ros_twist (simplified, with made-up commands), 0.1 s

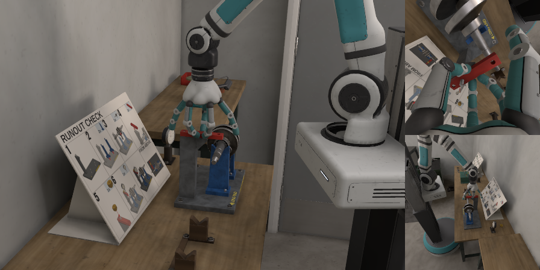R 395 -205 214, -2 -1 -100, 27 96 -1, 19, tips 0 -18 143, 89 -29 145, 11 14 143, -10 14 143, -90 -29 145. Base. Camera 515 1033 657, -9 -94 -34, -100 9 3

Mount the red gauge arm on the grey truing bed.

twist: {linear: {x: 0.000, y: 0.000, z: 0.000}, angular: {x: 0.00, y: 0.00, z: 0.00}}
gripper: {position: 0.013}
thumb: {thumb_x: 0.000, thumb_y: -0.151, thumb_z: 0.095}
index: {index_x: 0.000, index_y: 0.000, index_z: 0.000}
middle: {middle_x: -0.010, middle_y: 0.085, middle_z: 0.035}
ring: {ring_x: 0.020, ring_y: 0.120, ring_z: 0.055}
little: {little_x: 0.000, little_y: 0.000, little_z: 0.000}
cmd_vel: {linear: {x: 0.000, y: 0.000}, angular: {z: 0.00}}
